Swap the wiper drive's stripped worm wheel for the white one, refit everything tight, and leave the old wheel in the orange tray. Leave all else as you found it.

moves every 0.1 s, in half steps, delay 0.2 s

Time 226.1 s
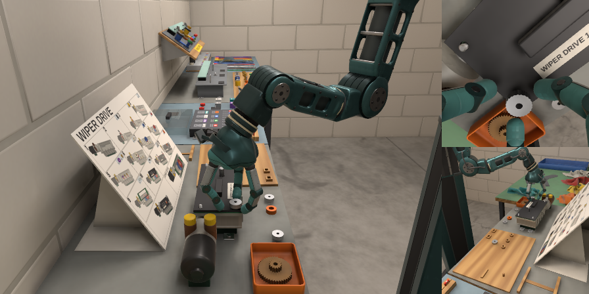C524 R505596397500600500595500531041t500471652i525514652m475515653e578551435

hold
R500500500
hold
hold
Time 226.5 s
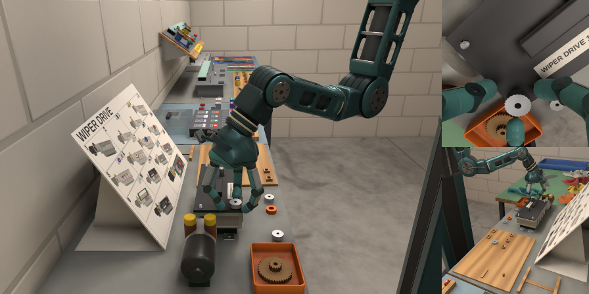C524 R505596397500600500595500533041t500471652i525514652m475515653e578551436

R501500502
R502500504
hold
hold
hold
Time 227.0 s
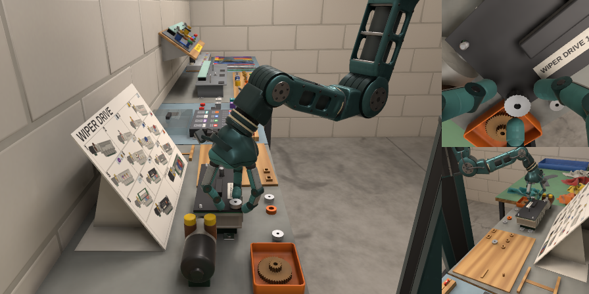C524 R505596398500600500595500532041t500471652i525514652m475515653e578551436

Rt500505500i496498500m505497500
hold
Ri496498500
Rt500505500i496498500m505497500
Ri496498500m505497500
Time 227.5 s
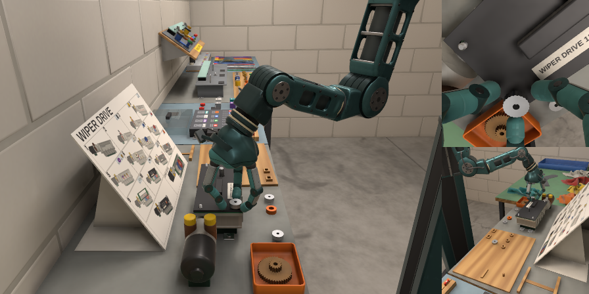C524 R505596398500600500595500532032t500476652i522512652m479512653e578551436

Rt500505500i496498500m505497500
Rt500505500i496498500m500500499
Rt500505500i496498500
Rt500499500i496498500
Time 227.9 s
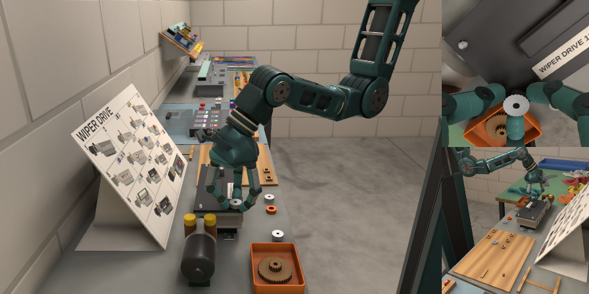C524 R505595398500600500595500532023t500481652i517510652m481511653e578551436

Rt500505497i493496496m510494496
Rt500515492i481489488m523487488
Rt500520489i476486483m528484483
R500498500500524500500i477487485m526485484
R499498503502564499500t500520489i475486483m527484483
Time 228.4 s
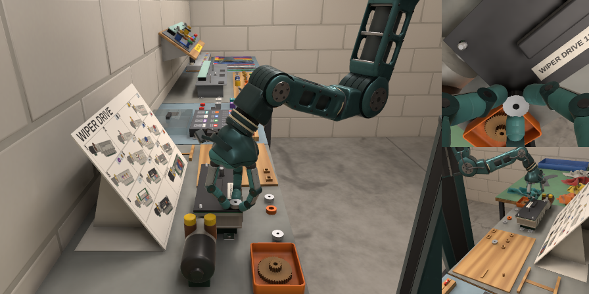C524 R505596398500600500595500532019t500483652i515509652m483510652e578551436

R499498503502594499500i474485482
R501498502500604500500t500522488i473485481m529483481
R501498502500606500500i472484480m530483480
R501498502500608500500t500524485i469483476m533481476
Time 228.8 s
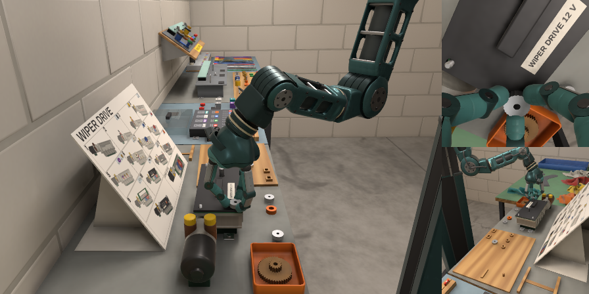C524 R505596398501600500600499493019t500484651i515509652m483510652e576551433

R500498500501608502500i469482475m535480473
R499498498503606501500
R497498499502582499500i469483476m535480474
R496498500500542500500
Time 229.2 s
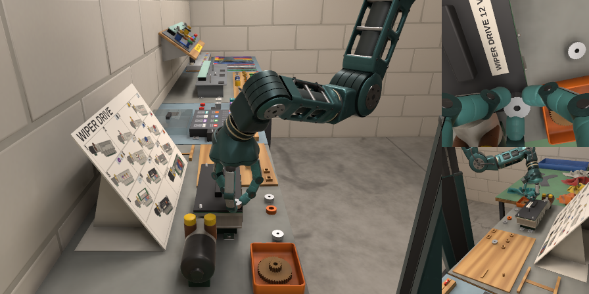C524 R506596399500600499565499424017t500486650i514508651m482510652e569547426

R495498498500514500500
Ri469484476m536479473
R495498498t500522487i469484476
Rt500511494i483491490m520488489
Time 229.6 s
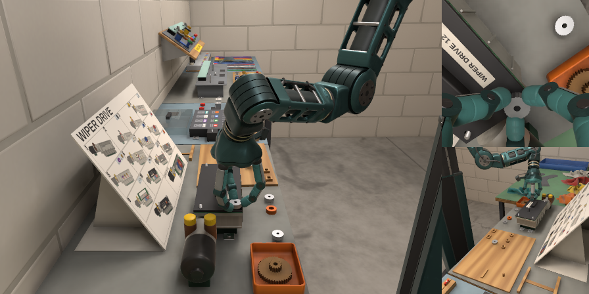C524 R506596399500600500534500406018t500486650i514508651m481511653e564544422

Rt500499500i499500500m501500500
Ri501500500m499500500
Rt500498500m499500500
Rt500498500i500500499m499500500
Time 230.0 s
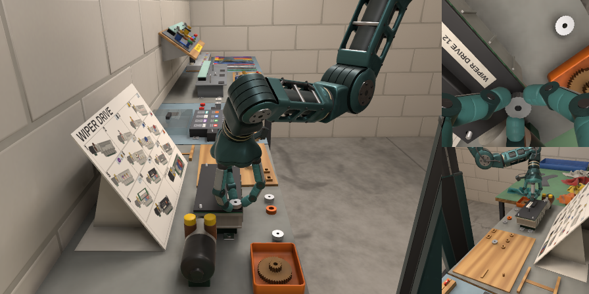C524 R506595399500600501533501406021t500486650i516509652m479512653e564544422

Rt500497500i500500499m498501500
Rt500490501i507504499m494503499
Rt500489501i508505499m496502499
Rt500491501i508505500
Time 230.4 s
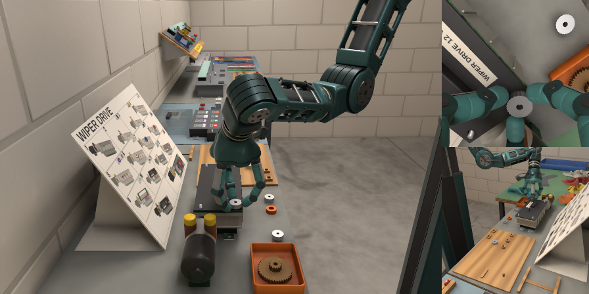C524 R506595399500600501532501405026t500483650i519511652m478513653e564544422

Rt500496501i503502501
R502488504500494500500t500498501i500500501
R503464512500482500500
R508460542500478500500
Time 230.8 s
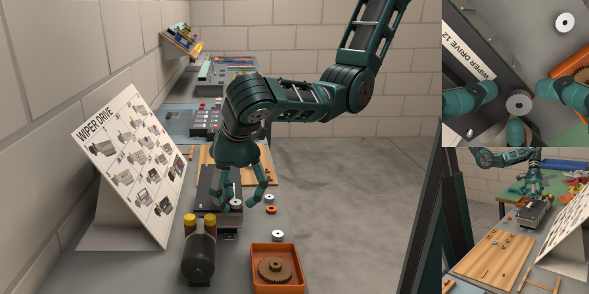C524 R505594399500600500534500406042t500472652i526515652m475515652e564544422

R515478588500480500500
R519496618499480498500
R520500629499480498500
R520500629500482500500
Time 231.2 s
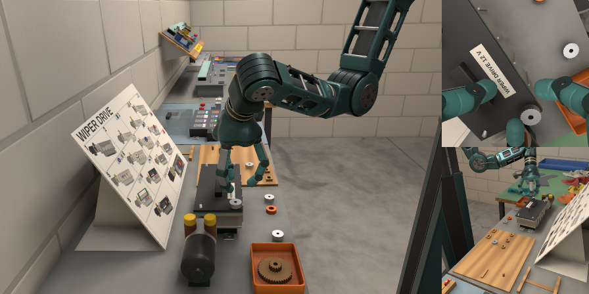C524 R508589415500600500548500412041t500471652i525514652m475515652e571549432

R521500626501482502500
R522500624501480502500
R520500625503478501500
R521502626502476499500
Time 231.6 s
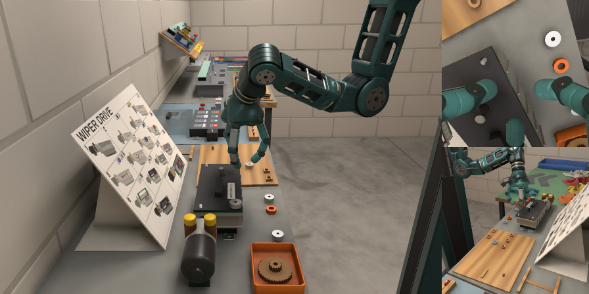C524 R512589439500600499559499419041t500471652i525514652m475515652e581552441

R521502626502474499500
R520508625501474502500
R518518621501474502500
R516544596502480499500
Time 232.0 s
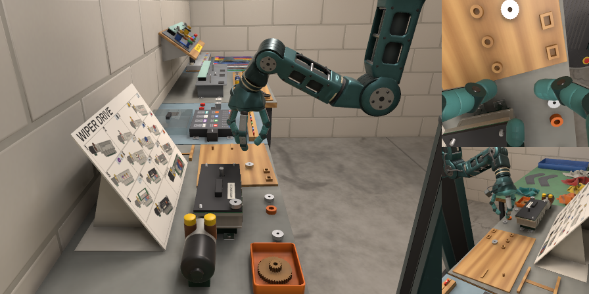C524 R517589466500600499573499431041t500471652i525514652m475515652e590553446

R508576558502488499500
R504586524
R503572507503498501500
R500544500
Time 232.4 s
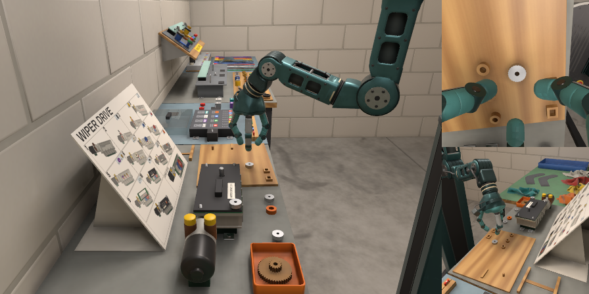C524 R520603484501600499581499441041t500471652i525514652m475515652e593553446

R499518498
R499504498
hold
hold
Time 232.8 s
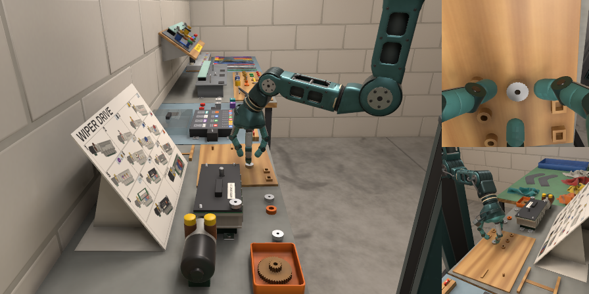C524 R519609484500600500581500441041t500471652i525514652m475515652e594554446

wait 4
R499516498
R499532498
R499534498
R500526500
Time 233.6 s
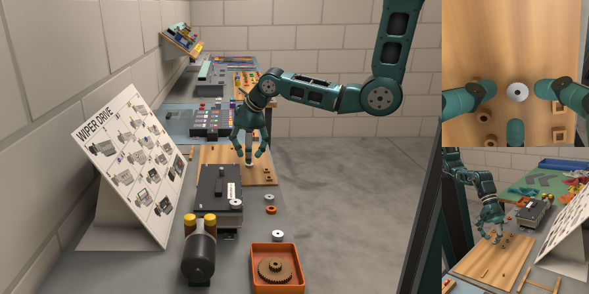C524 R519610484500600500581500441041t500471652i525514652m475515652e594554446

R500514500
hold
hold
Rt500503500i498499500m502499500
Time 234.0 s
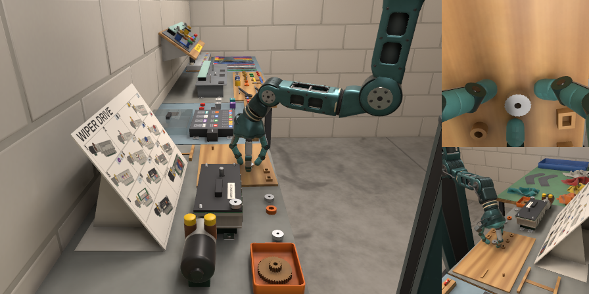C524 R519616484500600500581500441041t500471652i525514652m475515652e594554446

Rt500505500i496498500m504498500
Rt500505500m504498500
Rt500505500i496498500m504497500
Rt500505500i496498500m504497500
Rt500505500i496498500m504497500
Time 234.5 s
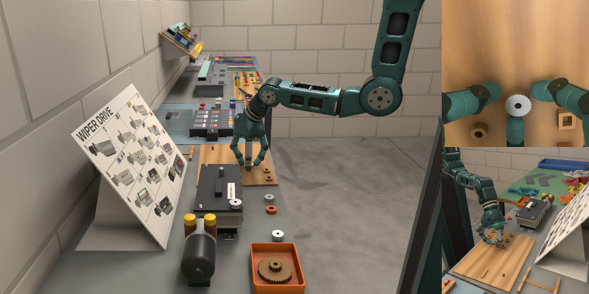C524 R519616484500600500581500441033t500476652i522513652m478513652e594554446

Rt500505500i496498500m504497500
Rt500505500i496498500m504497500
Rt500505500i499500500m501500500
Rt500503499i496498498m505497498
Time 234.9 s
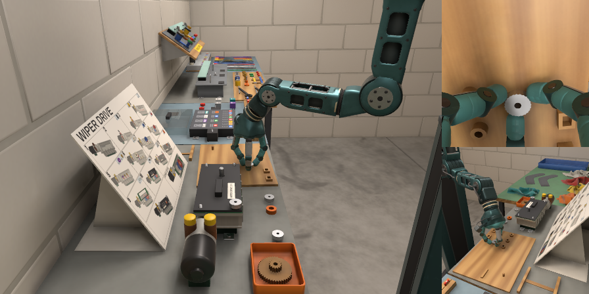C524 R519616484500600500581500441023t500482653i518510653m482510653e594554446

Rt500507496i489494494m511494494
Rt500511494i483490491m517490491
R500496500t500512494i483490491m517491491
R500472500t500511494
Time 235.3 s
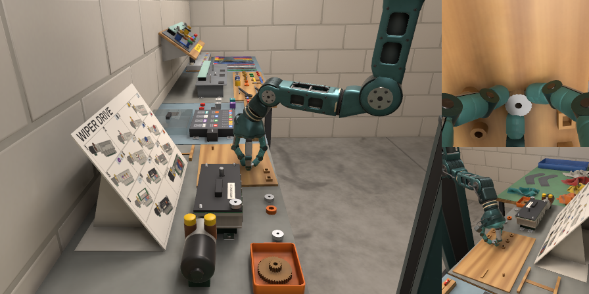C524 R519616484500600500581500441020t500484652i517510652m483510652e594554446

R499444498
R496410495
R487392486499496498500
R463412455499484498500
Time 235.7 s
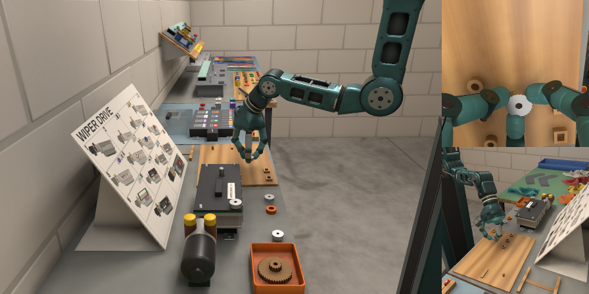C524 R519604483500600500581500441019t500485651i517510652m484509652e594554446

R436446425500474500500
R419476407500470500500
R414492400499468498500
R416500399499466498500
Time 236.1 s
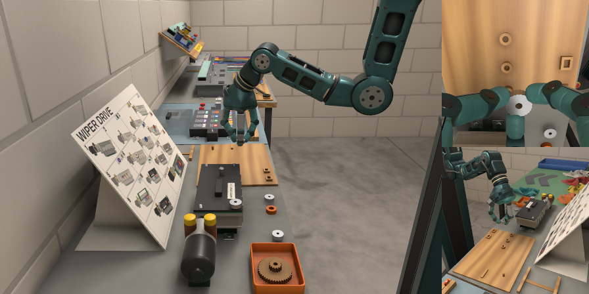C524 R510591472500600501588501452019t500485651i517510652m484509652e588553447

R421500406498468501500
R439502426498476501500t500510495m516492491
R459506451498484501500m516492491
R479506477499492503500m516492491
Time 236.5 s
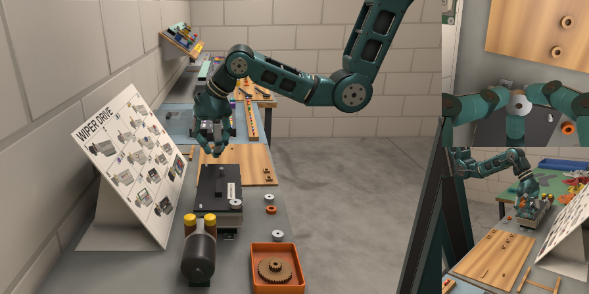C524 R491591450501600501597499476019t500485651i517510652m484509652e572550445

R495502493i483491491m516493492
Ri483491491m516493492
Ri483491491m516493492
Ri482491491m516493492
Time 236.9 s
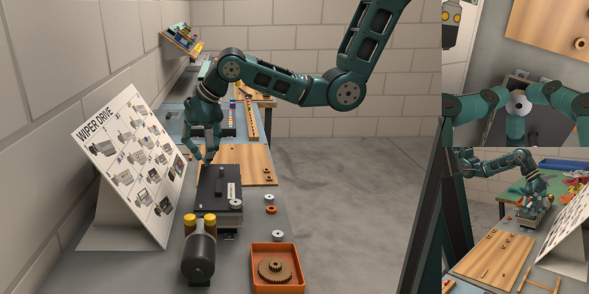C524 R488592447500600500598500479019t500485651i517510652m484509652e570550445

Rm516493492
R497502499m516493492
R497508499m516493492
R497512499m516493492
R500510500i482491491m516493492
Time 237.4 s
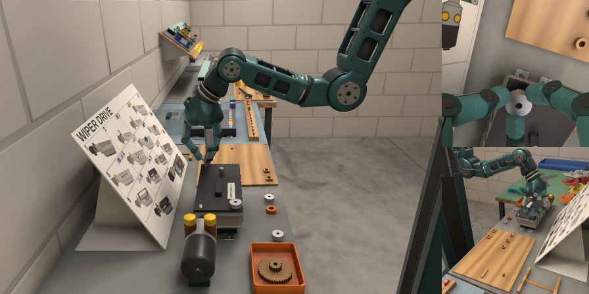C524 R488593447500600500598500479019t500485651i517510652m484509652e570550445

R500508500i482491491m517493492
R500506500m517494491
R500504500500522500500i483491491m516494492
R501502502500564500500i483491491m517494492
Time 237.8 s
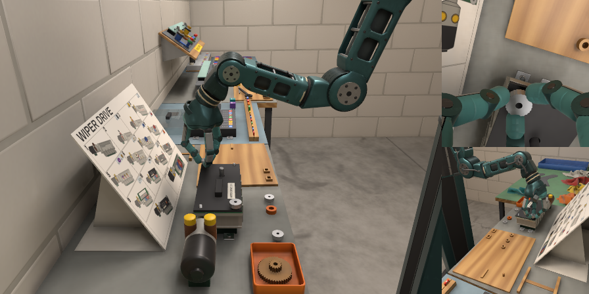C524 R488595447500600500598500479019t500485651i518510652m484509652e570550445

R499502503500594500500t500508496i485492492m514495493
R499502503500604500500t500509495i483491491m516495492
R501502502500608500500t500510495i483491491m517494492
R501502502500608500500i483491491m517494492
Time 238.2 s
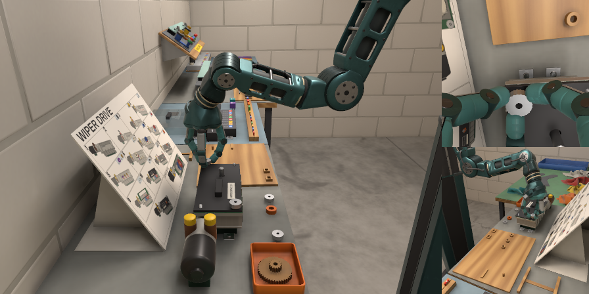C524 R488595447500600500576500435019t500485651i517510652m484509652e567549443

R501502502500606500500i483491491m516494492
R501502502501604497500i483491491m516495492
R501500502501582497500i483491491m517495492
R500496500500542500500i483491491m517495492
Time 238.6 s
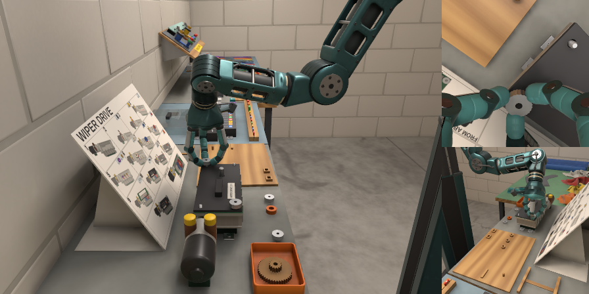C524 R489595448499600500507500400019t500485651i517510652m484509652e557544440

R498494501i483491491m517495492
Ri483491491m517495492
Ri482491491m517495492
Rt501510496i482491491m517495492
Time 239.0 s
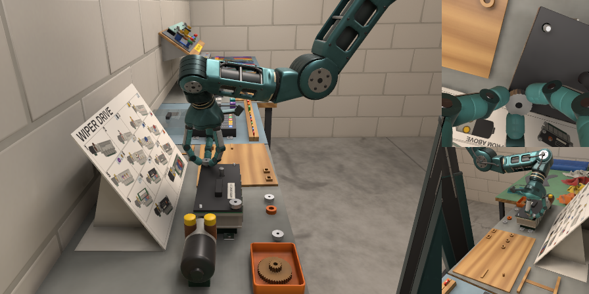C524 R489595448500600500479500402019t500485651i518510652m484509652e551541439

Rt501510496m517495492
Rt500505498i491495496m509498497
R498496501500500500500t500500499i499500500m499500500
Rt500499500i501500500
Rt500498499i501500499m499501499
Rt500498500i501500499m498501500
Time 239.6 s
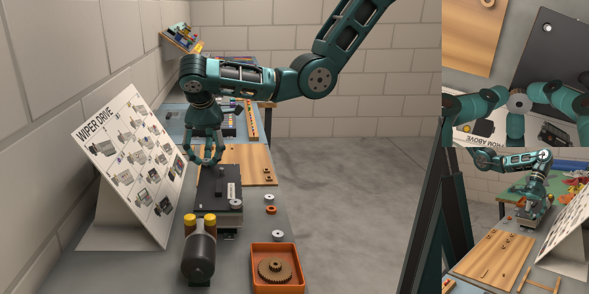C524 R489594448500600500479500402022t500484652i520511653m483510652e550541439

Rt500497500i501501499m497502500
Rt500490500i506504499m493504500
R502500499t500490501i507504500
Ri504502500
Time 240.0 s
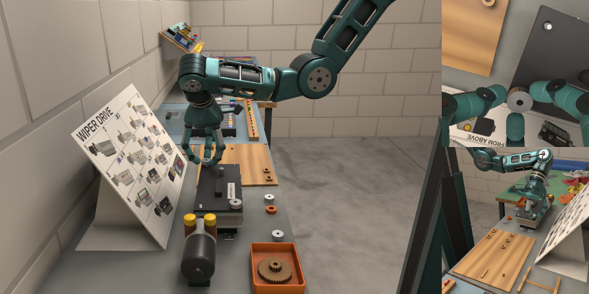C524 R488594448500600500479500402030t500479652i522513652m480511652e550541439

Ri500500501m497501501
R500500500500476500500i499499500
R499498498500436500500t500499500
R501498497500406500500
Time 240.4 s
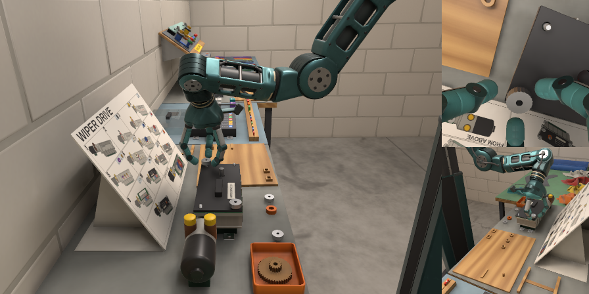C524 R488594448500600500481500402041t500472652i526515653m476514652e550541439

R502498499500396500500
R512502503500396500500
R533504510500396500500
R530504519498396501500
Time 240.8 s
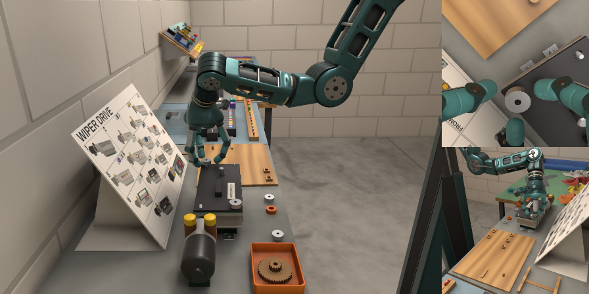C524 R489594447501600500547500412041t500471652i525514652m475514653e560546440

R502502534498400501500
R485500531501446502500
R489502505501524502500
R495502489500578500500m503498499
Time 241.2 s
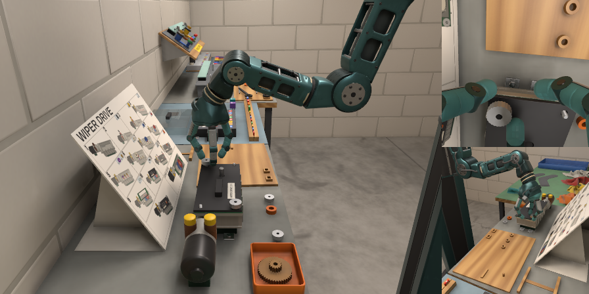C524 R492594452500600500594499465042t500471652i525514652m474515653e572551445

R491500489502598499500m505497498
R490500498503602501500
R492500508503602501500m507496498
R502498514502602499500m507496498
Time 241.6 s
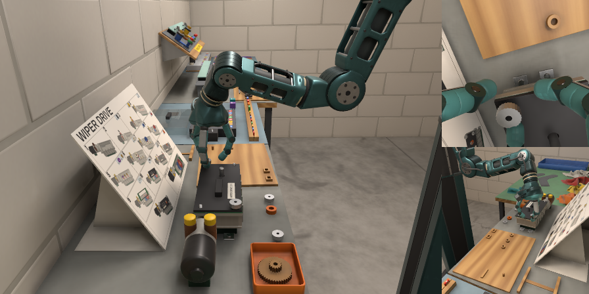C524 R491595450500600499564499423044t500471652i525514652m471517654e568549443

R516498517502602499500m508495497
R507498516m509495497
R479498512503482497500m510494497
R470498491501424497500
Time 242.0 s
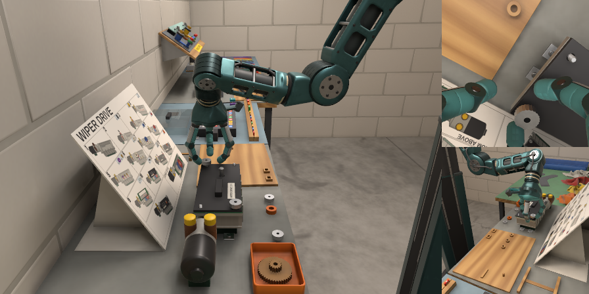C524 R492595452499600499499499400044t500471652i525514652m472516653e558545442

R488498462500404500500m501500500
R515500460501400502500m496502501
R540502487501402502500m495503502
R534500518498402501500
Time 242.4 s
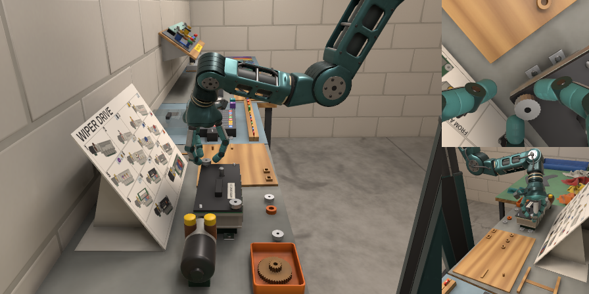C524 R488595448501600499550499413038t500471652i525514652m479512651e560546441

R505498537498402501500
R485500531501446502500
R489502505500524500500
R494502487500578500500m502499499
